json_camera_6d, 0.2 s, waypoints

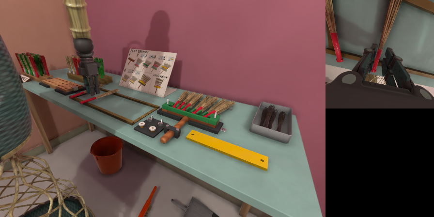R -378 -96 817, -1 90 45, 83 26 -49, 23. Base. Camera 355, 2 -89 -45
{"arm": {"position": [-0.378, -0.096, 0.817], "rotation": [0.555, -0.364, 0.748, 0.832, 0.258, -0.492], "gripper": 0.023}, "base": [0.000, 0.000, 0.000]}

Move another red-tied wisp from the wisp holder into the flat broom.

{"arm": {"position": [-0.378, -0.080, 0.827], "rotation": [0.550, -0.366, 0.751, 0.835, 0.265, -0.482], "gripper": 0.023}, "base": [0.000, 0.000, -0.001]}
